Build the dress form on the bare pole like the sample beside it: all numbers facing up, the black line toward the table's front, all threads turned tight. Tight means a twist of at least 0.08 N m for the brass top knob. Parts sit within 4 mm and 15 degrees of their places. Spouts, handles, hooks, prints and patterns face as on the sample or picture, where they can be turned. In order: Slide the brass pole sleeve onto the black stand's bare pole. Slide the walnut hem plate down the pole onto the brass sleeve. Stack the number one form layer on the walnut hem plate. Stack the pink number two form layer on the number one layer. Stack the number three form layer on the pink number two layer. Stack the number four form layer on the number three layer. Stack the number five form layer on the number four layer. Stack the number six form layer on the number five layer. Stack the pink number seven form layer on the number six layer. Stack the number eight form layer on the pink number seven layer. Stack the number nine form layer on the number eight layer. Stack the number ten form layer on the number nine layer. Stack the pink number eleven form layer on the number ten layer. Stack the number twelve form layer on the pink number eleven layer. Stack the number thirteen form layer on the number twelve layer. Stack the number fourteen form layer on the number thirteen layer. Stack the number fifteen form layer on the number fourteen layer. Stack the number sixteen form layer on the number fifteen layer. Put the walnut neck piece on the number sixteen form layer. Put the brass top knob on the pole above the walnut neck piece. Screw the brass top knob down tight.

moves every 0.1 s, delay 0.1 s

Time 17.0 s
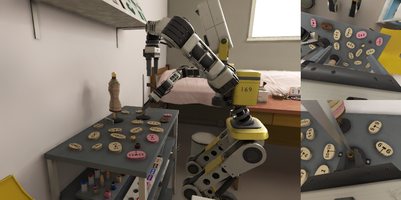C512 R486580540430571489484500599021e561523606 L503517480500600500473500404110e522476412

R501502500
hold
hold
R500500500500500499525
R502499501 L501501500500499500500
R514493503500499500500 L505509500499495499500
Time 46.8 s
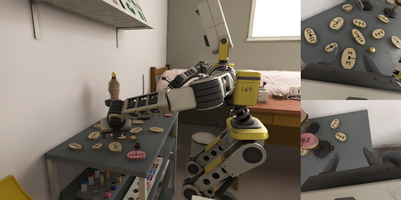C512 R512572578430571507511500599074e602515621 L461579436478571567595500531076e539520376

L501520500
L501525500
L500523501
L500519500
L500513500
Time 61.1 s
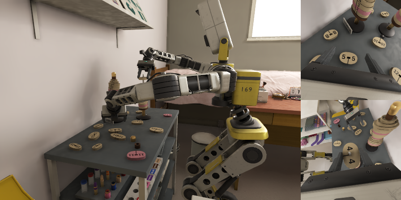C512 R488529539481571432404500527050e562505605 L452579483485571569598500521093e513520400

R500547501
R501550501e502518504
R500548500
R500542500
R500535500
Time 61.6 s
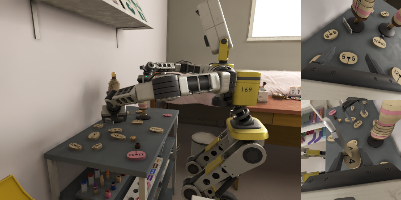C512 R488554539481571432404500527050e563515608 L452579483485571569598500520093e513520400

R500525500
R500517500
R500509500
hold
hold
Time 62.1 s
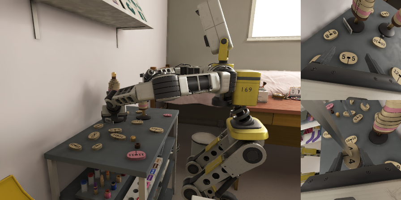C512 R488564539481571432404500527050e563521608 L452579483485571569598500520093e513520400

R500500500500500500525
hold
hold
hold
R501499502 L500502500
R504494513500501500500 L500510500
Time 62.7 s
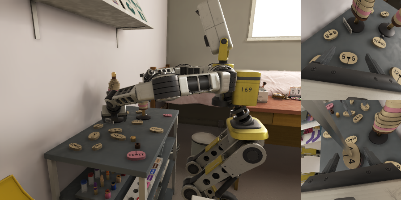C512 R488564539481571432404500527075e563521608 L452579483485571569598500520093e513520400

R506490525500503500500 L500519500
R507492530500508500500 L500523500
R506498530500512500495 L500523500
R502509527500514500500 L500518500
R497519524500515500495 L500512500500500500475
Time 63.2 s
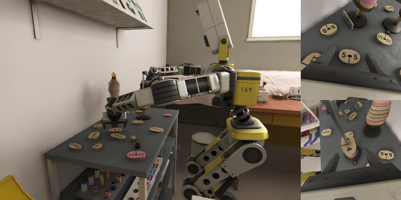C512 R490561551473571435407500537070e572519613 L452588483486571569598500520093e512525401

R491522524500516499500 L500506500
R485521526500517500500e504500502 L500500500
R481522523500518500500e500501500 L501489501499499500500
R480522519500517500500 L502474504499497500500
R484520514500513500500 L504461510500491500500
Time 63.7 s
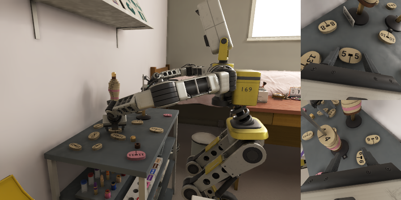C512 R484572564455571446423500564065e577521616 L452589484485571569598500521070e512525402

R488515510501510500500 L507455516500486500500e502458498
R494509504501506500500 L510453523500484500500e501451505
R498502502500502501500 L512455527500483500500e501445515
L514459528500483499500
L515460527500483499500
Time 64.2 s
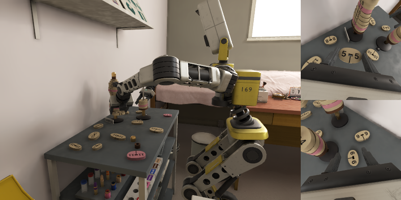C512 R479579568447571453434500575065e575523615 L456566493469571563590501543070e513503403

L515461526500483500500e508453527
L516461527501483500500e504475518
R500501499 L516460528501483500500e499490515
L516459527501484500500e501486521
L518459528500484500500
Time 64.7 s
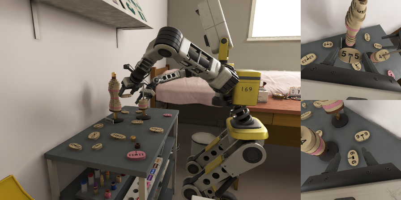C512 R479579568447571453434500575065e575523615 L465545508451571551573501568070e515483416

L519458528500484500500
L519460528500484499500
L519461528501485499500
L520463529500486500500
L520466529500486501500
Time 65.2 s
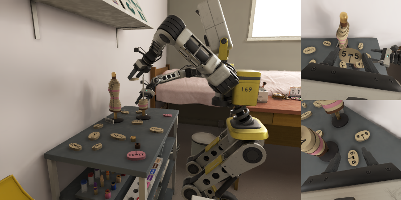C512 R479579568447571453434500575065e575523615 L475523523439571535550500587070e520470434

L520479528500488500500e519485541
L519494526500490500500
L516504523500492500500
L513508519501494500500
L508507511
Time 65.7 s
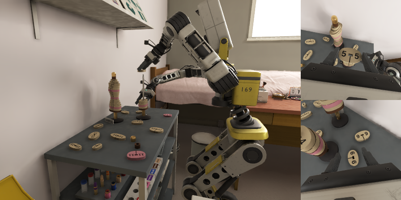C512 R479579568447571453434500575065e575523615 L486515539432571520529501596070e529463458

hold
L500501500
hold
hold
R500508500 L498502501
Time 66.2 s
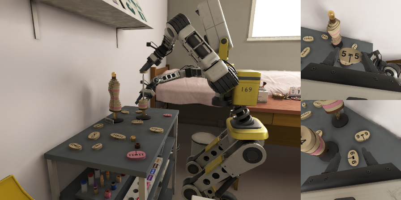C512 R479579568447571453434500575065e575523615 L487517540432571520528500596070e529464459

R500517500 L497504502
R500523500 L498507502
R500523500 L499508501
R500520499 L500510500
R499514500500501500473 L500512499
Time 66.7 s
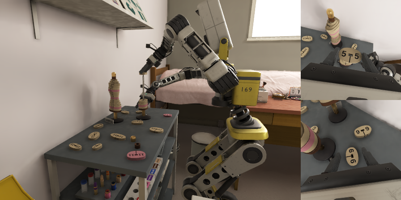C512 R479589568447571453434500575065e574528614 L486520541432571520528500596070e528465460

R500507500 L500515499
L500519500
L500529501
L500541500499500500500
L500549500e494513515
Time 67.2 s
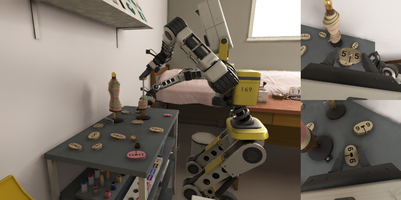C512 R479591568447571454434500575040e574529613 L486529541432571520528500596070e527467462

L500552499e494515517
L500548500
L501541500
L500531500e491517509
L500521499e488517503
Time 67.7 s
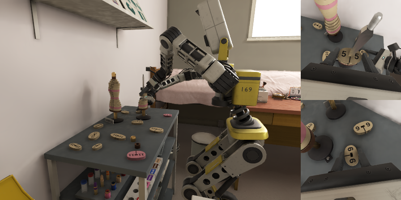C512 R479591568447571454434500575040e574529613 L486556541432571519528501596069e522478471

L500511499e491512499
Le496505499
hold
L500501500500500500500
R500501500
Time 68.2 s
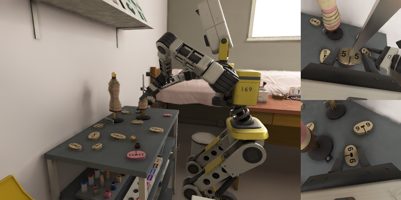C512 R479591568447571454434500575040e574528613 L486560541432571520528500596069e519481471

L500501500500500500525
hold
hold
hold
R500500500 L501499500
R500489500500499500500 L509495498500501499500
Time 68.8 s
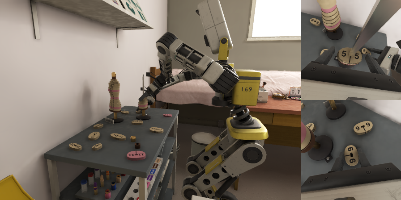C512 R479591568447571454434500575040e574528613 L486561541432571520528500596094e519481471

R500475500500498500500 L520491496499503498500
R500459498500496500500 L523490496498507496500
R500450497500493500500 L521493498497512493500
R501445496500490500500e499480501 L518496500496515491500
R501444495500489500500e497479499 L518497501496516491500e497498490
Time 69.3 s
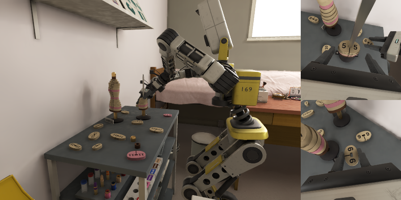C512 R479576568450571450430500571040e575523615 L495557540439575525538501592094e520477466

R502444494500489500500 L519498503495517491500e495501486
R502445493500489499500 L519499504495517492496
R502445491500489499500 L518501506495517493500
R503445489500490500500 L519502509495518494497
R504446487500490500500 L520503510495518495500
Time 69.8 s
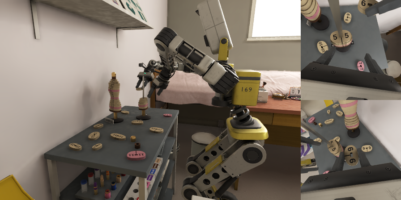C512 R480545564461571441417500555040e572513613 L505556541460586533565501576090e517478459

R504447486500489500500e487477488 L520503510496519497497
R505451481500489500500e488477487 L517504511498519498500
R507457475500490500500 L515506511499518499500
R509471468499491500500 L513510509500518500500
R511486463499492500500 L513515506502518501495
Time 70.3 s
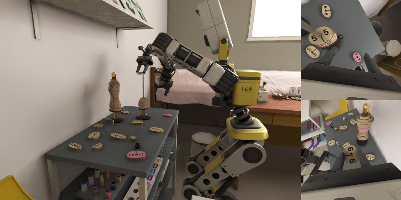C512 R483518555473571435408500538040e565501606 L515558547478590538587500550085e514483460

R509499466500493500500 L512518504504518501500
R507505473500495500500 L512518503505519501500
R504506485 L511518503506518501500
R502503495 L511518502508517501500e492515493
L511517502509517501500
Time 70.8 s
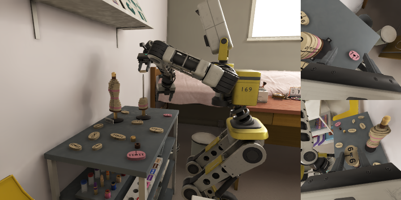C512 R488516540480571432404500528040e562500604 L521567550491586550598500518080e509491458

L511516502510517500500
L511515502510516499500
L510515501510515499500
R500500500 L508513501509513499500
L505510501507510499500
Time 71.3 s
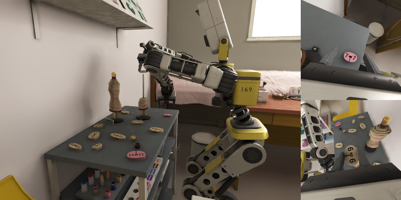C512 R488516540480571432404500528040e562500604 L527576551509576565599500487080e504502453

L503505501504506499500
hold
hold
R500503498 L501510500
R500506497 L501520499
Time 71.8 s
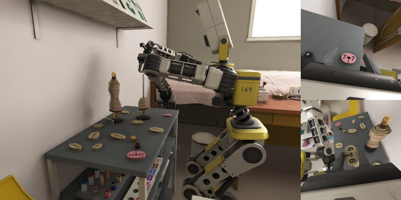C512 R488516540480571432404500528040e562500604 L529579551516571569597500477080e504505452

R500508498 L500524499
R500509499 L499522500500500500500
R500510500 L500518500
R500512500 L500513500500500500475
R501514500 L500506500
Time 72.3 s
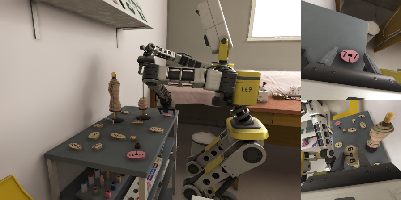C512 R488521539480571432404500528040e562502604 L529590551516571569597500477080e502515453

R500518500
R500527500e502509504
R500537500e503512505
R500546501 L500501500
R500550501
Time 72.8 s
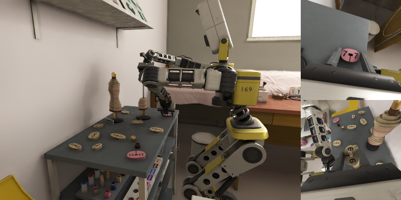C512 R488533538480571432404500528040e563507607 L529591551516571569597500477057e502517453

R500546500
R500538500
R500528500
R500519500
R500510500
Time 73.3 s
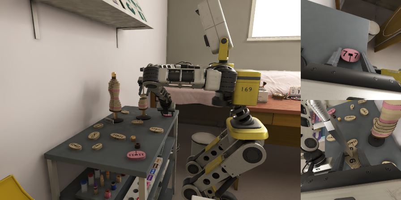C512 R488556539480571432404500528040e563517608 L529591551516571569597500477057e502517453

hold
hold
R500501500500500500525
hold
hold
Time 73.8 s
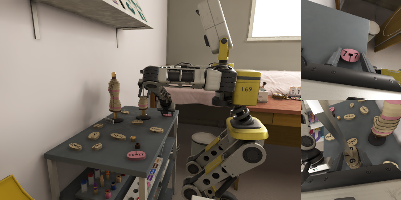C512 R488558539480571432404500528061e564518608 L529591551516571569597500477057e502517453

hold
R502497507 L500493500e501491503
R505492518500499500500 L499480500500498500500e501481499
R507490527500496500500 L499467501500494500500
R508492531500492500500 L497460500500487500500
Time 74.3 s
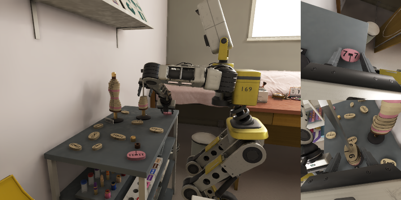C512 R489556544481571432404500527065e565518609 L529586551515571569598500479057e502513453

R506501530500489500491 L495457499500482500500
R502515526500489500500e495505497 L495458499500480500500e500490493
R499527522500488499488 L494459500500481500500e502483499
R498533523500486500500 L493460500500481500500e504480504
R497533522500487500500 L493460499500481500500e505477505
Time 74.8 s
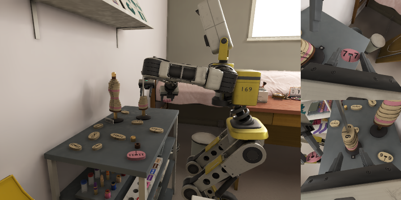C512 R491563558496571429400500507051e565521609 L526563550491571570599500512057e502508448

R497526518500489500500 L493460499500481500500e507474507
R499517511501493500500 L491460498500481500500e508475507
R500508505 L489461497500480500500e510474507
L488461497500480500500e511472507
R500499500500500500500 L487461497500481500500e512473507
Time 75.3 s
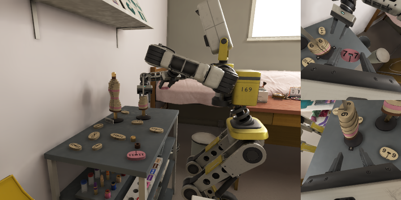C512 R490573565505571430400500493051e559526604 L521541549467571562588500547057e506494451

L485462497500481500500
L483464496500481500500
L480465495500481501500
L476467494500481501500
L471474493500481500500
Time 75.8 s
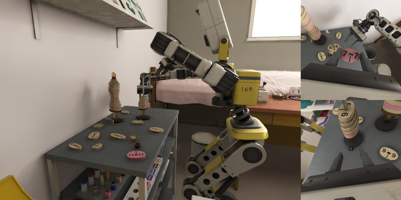C512 R490572565505571429400500493051e559526604 L512521547447571547566500575057e513482454

L465481492500481500500
L462489491500481500500
L462497491500482500500
L467502491500484501500
L473506493500488501500
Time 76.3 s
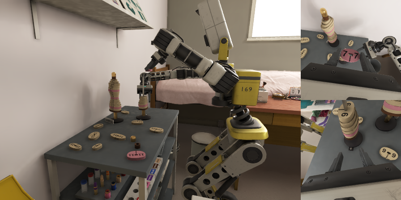C512 R490572565505571429400500493051e559526604 L493515542435571526536500593057e515478457

L483506496500493500500
L492504498
hold
L501500500500500501500
hold
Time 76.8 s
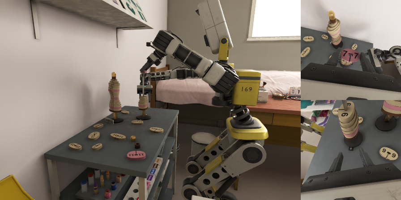C512 R490572565505571429400500493051e559526604 L487516540432571520528500596057e515480458

hold
L499502501
L498505502
L498508502
L499508501
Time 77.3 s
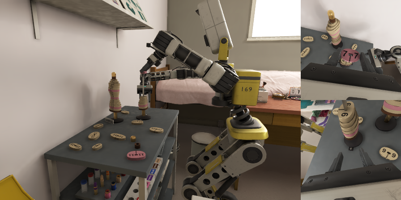C512 R490572565505571429400500493051e559526604 L487518541432570519528500596057e515480459

L500510500
L500511500
L500513500e499502500
L500516500
L500524499
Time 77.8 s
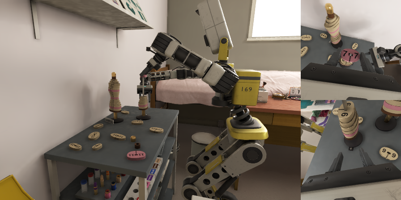C512 R490572565505571429400500493051e559526604 L487524541432570519528500596057e514482459

L500533500
L500542500
L501547500
L500544500
L500536500
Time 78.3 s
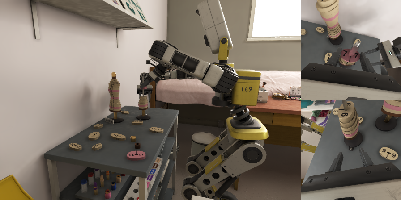C512 R490572565505571429400500493051e559526604 L487545541432570519528500596057e510490461

L500526500
L500518499e499506503
L500509500
hold
hold
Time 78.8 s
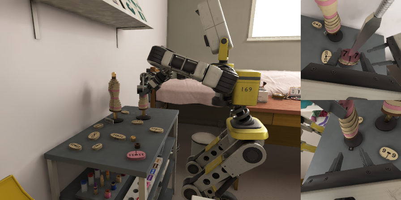C512 R490572565505571429400500493051e559526604 L487555541432570520528500596057e509495463

hold
R500501500 L500500500500500499525
R498501500500501500500 L502500498
R492502500500505500500 L511496493
R484503499500509500505 L520491486
R478504499500513500500 L519495476500501500500
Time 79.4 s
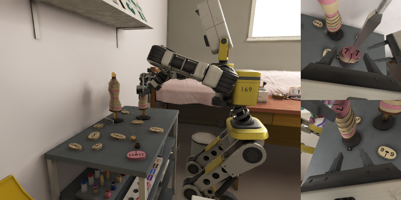C512 R488573565502571429400500498053e559526604 L490554539432571520528500596082e509495462

R474505499500516500512 L511502466499502499500
R472505500500517500500 L498511459499503498500
R471504500500517501512 L487517455499503498500e492504453
R471505499501517501500 L477521455499503498500e494508449
R472505499501517500508 L471519459499503498500e497511450
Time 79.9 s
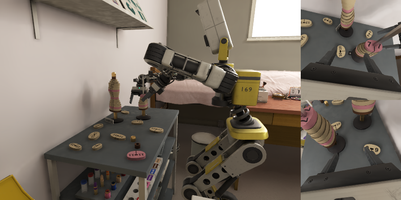C512 R472576564479571433405500530080e555528600 L489559517435573522533500594082e505494439

R472505499500517500500 L464517465499504498500e500513453
R472504500500517500500 L458514470500504499500e503511460
R473505500500517500500 L453512476500503500500e504509469
R475504500500516501500 L450510482500503500500e503509479
R479503500500513501500 L448509487500504501500e501510488
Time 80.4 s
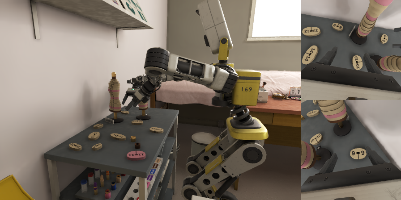C512 R458578564461571441417500555088e551528597 L469566502438574526539500592082e506499422

R484502501500509500500 L447510491500504501500e499510494
R492502500500505500500 L448513494500504501500e496513503
L448514497501504502500e494513511
R500500500 L449516499501504502500e494514514
L452516501501504502500e493516519
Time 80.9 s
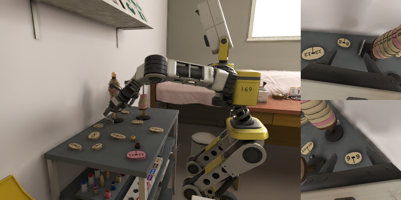C512 R453579564454571446424500565088e549529594 L437574498439572532546500589082e504507422

L460514502501504502500e493515521
L470511503
L484505503501501501500
hold
L500500501
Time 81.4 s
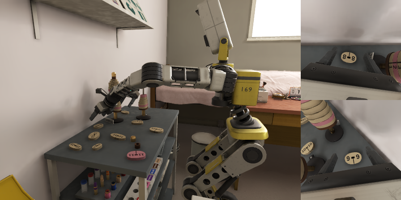C512 R453579564454571446424500565088e549528594 L424578498439571535550500587082e502512429

hold
L500502501
L500510501
L500519500
L500524500
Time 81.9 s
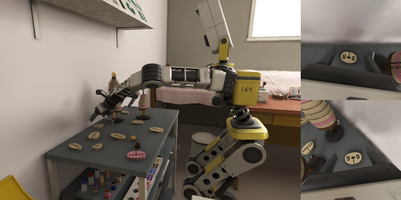C512 R453579564454571446424500565088e549528594 L424581499438571535550500587082e502514430

L501524501
L501518501
L500512500
L500506499
hold
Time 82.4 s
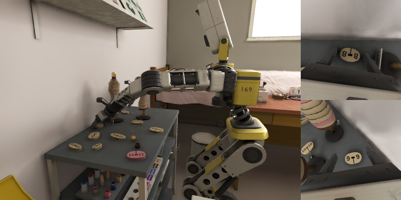C512 R453579564454571446424500565088e549528594 L424591499438571535550500587082e502520432

L500500500
L500500500500500500476
hold
L500500500
hold
